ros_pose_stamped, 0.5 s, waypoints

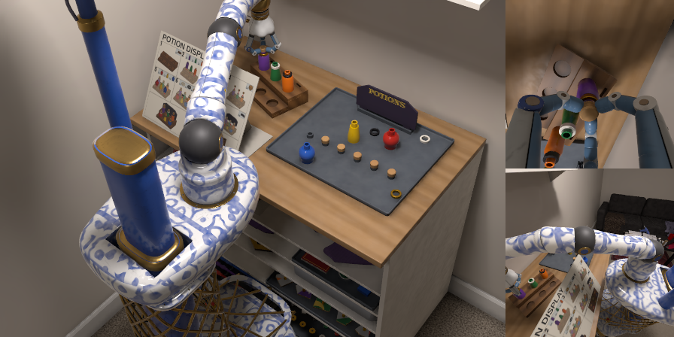R 649 299 117, 6 3 -100, 95 -30 5, 18, tips 0 -18 128, 13 9 129, -13 10 128. Base. Camera -718 -935 1409, 50 49 -71, 65 -76 -7
pose: {position: {x: 0.6486, y: 0.2992, z: 0.1171}, orientation: {x: 0.807, y: 0.590, z: 0.032, w: 0.005}}
gripper: {position: 0.0178}
thumb: {thumb_x: 0.0000, thumb_y: -0.0180, thumb_z: 0.1283}
index: {index_x: 0.0135, index_y: 0.0089, index_z: 0.1289}
middle: {middle_x: -0.0134, middle_y: 0.0099, middle_z: 0.1282}
base: {forward: 0.0000, left: 0.0000, turn_left: 0.000}

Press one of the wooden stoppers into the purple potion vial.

pose: {position: {x: 0.6489, y: 0.2983, z: 0.1192}, orientation: {x: 0.807, y: 0.590, z: 0.030, w: 0.004}}
gripper: {position: 0.0206}
thumb: {thumb_x: 0.0000, thumb_y: -0.0206, thumb_z: 0.1290}
index: {index_x: 0.0150, index_y: 0.0095, index_z: 0.1293}
middle: {middle_x: -0.0147, middle_y: 0.0106, middle_z: 0.1287}
base: {forward: 0.0000, left: -0.0001, turn_left: 0.000}
